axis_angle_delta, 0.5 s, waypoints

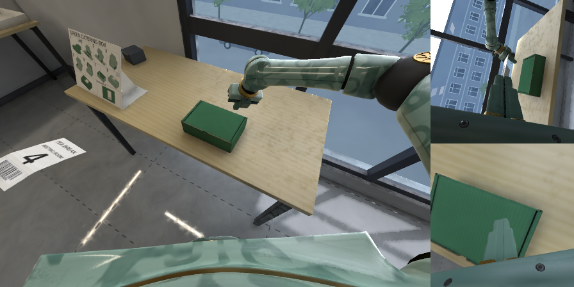R 612 -119 936, 37 15 -92, 0 -99 -16, 0. L 249 344 1139, 43 -90 -12, -12 7 -99, 0. Base. Camera 137 -5 1365, 57 -3 -82, -6 -100 0

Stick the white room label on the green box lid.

right position: -1.0 -0.7 0.0
left position: 5.2 -3.4 -6.6; gripper: 0.0
base: 0.0 0.0 0.0
